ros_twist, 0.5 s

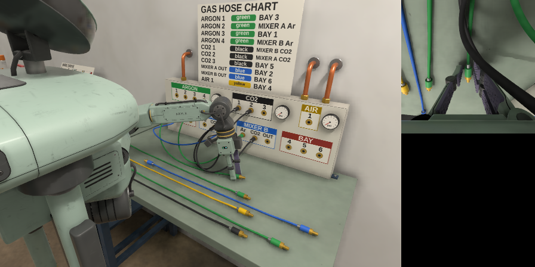R 669 -96 23, 7 -22 -97, 96 29 0, 24. Base. Camera -8 -458 519, 73 55 -41, 60 -80 -1

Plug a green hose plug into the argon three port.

twist: {linear: {x: 0.000, y: 0.000, z: 0.000}, angular: {x: 0.00, y: -0.01, z: 0.00}}
gripper: {position: 0.000}
cmd_vel: {linear: {x: 0.000, y: 0.000}, angular: {z: 0.000}}
